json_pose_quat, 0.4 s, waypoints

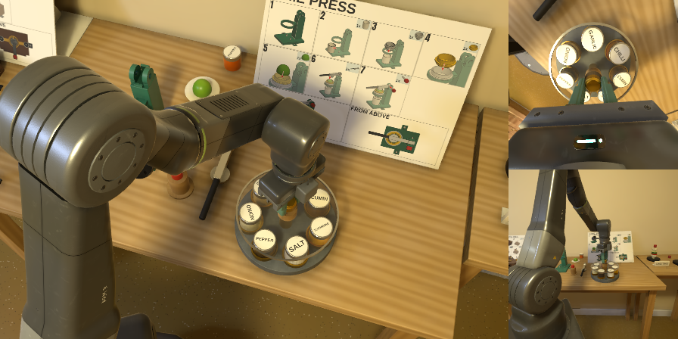R 460 226 113, -1 0 -100, 89 46 -1, 28. Base. Camera 296 -161 957, 12 48 -87, 97 -26 0
{"arm": {"position": [0.460, 0.226, 0.113], "rotation": [0.002, -0.518, -0.855, 0.002], "gripper": 0.028}, "base": [0.000, 0.000, 0.000]}

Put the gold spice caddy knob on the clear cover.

{"arm": {"position": [0.460, 0.227, 0.113], "rotation": [0.003, -0.848, -0.530, 0.001], "gripper": 0.017}}
